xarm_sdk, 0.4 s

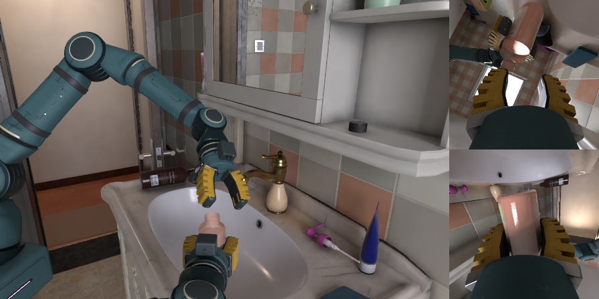R 605 157 129, -20 97 -17, -98 -20 0, 48. L 616 206 202, 40 -73 -55, 74 61 -28, 50. Camera 756 -312 481, -25 92 -31, 96 26 0
right.set_servo_cartesian([605.2, 157.2, 128.5, 179.6, 80.3, -78.9])
right.set_gripper_position(472)
left.set_servo_cartesian([616.3, 206.1, 202.0, -153.4, 51.7, 151.2])
left.set_gripper_position(483)

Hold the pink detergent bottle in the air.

right.set_servo_cartesian([605.2, 153.8, 128.7, 179.5, 80.3, -83.7])
right.set_gripper_position(377)
left.set_servo_cartesian([640.8, 227.1, 180.8, -145.6, 34.6, 175.0])
left.set_gripper_position(470)
